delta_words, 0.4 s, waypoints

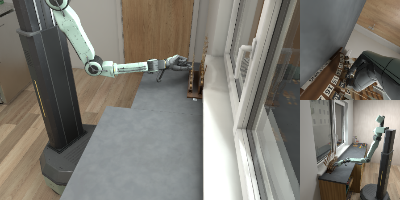R 259 782 1486, 97 18 -14, 15 -1 99, 1, tips 15 43 148, 21 72 151, 8 54 75, -13 52 67. Base. Camera 1643, 0 57 82, 100 -1 0

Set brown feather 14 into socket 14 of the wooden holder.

R left 8 up 2 away 3 tipnear 1 tipleft 1 open 2t500499500i500501500m500500501r500500500 B500500500
